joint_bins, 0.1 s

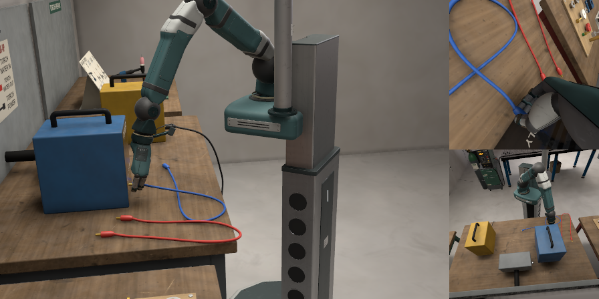R joints -63 43 109 12 -63, 307 430 908, 46 -28 -84, -40 79 -47, 11, tips 13 34 123, 19 59 125, 4 61 125. Torso joints 728. Base. Camera -631 1584 1507, 46 -83 -32, -88 -47 -3

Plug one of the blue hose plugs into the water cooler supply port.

128 128 128 128 128 0 128 128 128 128 128 128 128 128 128 128 128 128 128
